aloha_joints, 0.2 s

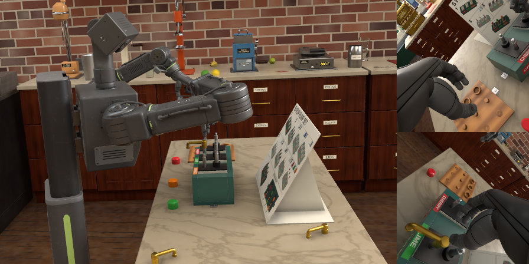R joints 102 29 -90 123 83 -56 32, 381 57 990, 0 0 -100, 37 93 0, 27, tips 12 19 105, 20 59 106, 5 59 105, -8 34 56, -18 33 50. L joints 148 95 -120 125 101 -78 3, 391 333 1052, 1 0 -100, -85 52 -1, 33, tips 12 -17 105, 20 -62 105, 5 -62 105, -8 -34 55, -18 -33 50. Torso joints 649. Base. Camera -111 -1643 1448, 26 93 -25, 96 -28 -5
[2.575, 1.660, -2.087, 2.190, 1.768, -1.356, 0.048, 0.40, 0.012, -0.017, 0.105, 0.020, -0.062, 0.105, 0.005, -0.062, 0.105, -0.008, -0.034, 0.055, -0.018, -0.033, 0.050, 1.775, 0.501, -1.573, 2.146, 1.448, -0.980, 0.555, 0.33, 0.012, 0.019, 0.105, 0.020, 0.059, 0.106, 0.005, 0.059, 0.105, -0.008, 0.034, 0.056, -0.018, 0.033, 0.050, 0.649, 0.000, 0.000, 0.000]

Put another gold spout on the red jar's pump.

[2.575, 1.660, -2.087, 2.191, 1.767, -1.357, 0.049, 0.40, 0.012, -0.017, 0.105, 0.020, -0.062, 0.105, 0.005, -0.062, 0.105, -0.009, -0.034, 0.055, -0.017, -0.033, 0.049, 1.799, 0.538, -1.543, 2.152, 1.511, -1.000, 0.516, 0.36, 0.012, 0.018, 0.105, 0.020, 0.060, 0.106, 0.006, 0.061, 0.105, -0.008, 0.034, 0.056, -0.017, 0.033, 0.050, 0.649, 0.000, 0.000, 0.000]
